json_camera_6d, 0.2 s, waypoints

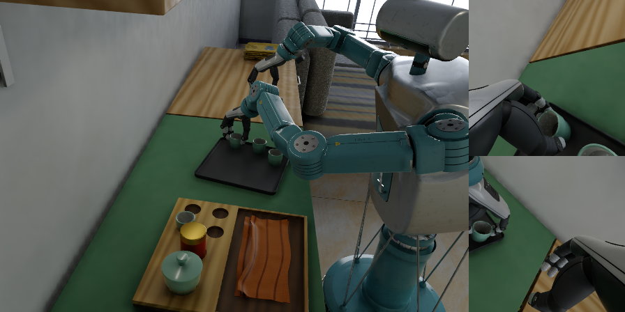R 102 -233 1360, -6 85 53, -99 -10 5, 39, tips 15 20 125, 21 74 125, 4 74 125. L 6 -60 1283, -6 85 52, 75 38 -54, 36, tips 15 -19 124, 22 -70 125, 4 -69 125. Base. Camera 659, 6 -85 -52
{"right": {"position": [0.102, -0.233, 1.360], "rotation": [-0.099, 0.520, -0.848, -0.993, -0.104, 0.052], "gripper": 0.039, "thumb": [0.015, 0.020, 0.125], "index": [0.021, 0.074, 0.125], "middle": [0.004, 0.074, 0.125]}, "left": {"position": [0.006, -0.060, 1.283], "rotation": [0.659, -0.362, 0.659, 0.750, 0.384, -0.539], "gripper": 0.036, "thumb": [0.015, -0.019, 0.124], "index": [0.022, -0.070, 0.125], "middle": [0.004, -0.069, 0.125]}, "base": [0.000, 0.000, 0.000]}

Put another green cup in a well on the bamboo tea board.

{"right": {"position": [0.102, -0.233, 1.360], "rotation": [-0.100, 0.519, -0.849, -0.993, -0.105, 0.053], "gripper": 0.039, "thumb": [0.015, 0.020, 0.125], "index": [0.021, 0.073, 0.125], "middle": [0.004, 0.074, 0.125]}, "left": {"position": [0.005, -0.074, 1.268], "rotation": [0.659, -0.362, 0.659, 0.750, 0.384, -0.539], "gripper": 0.021, "thumb": [0.017, -0.039, 0.120], "index": [0.021, -0.057, 0.122], "middle": [0.004, -0.064, 0.123]}, "base": [0.000, 0.000, 0.000]}
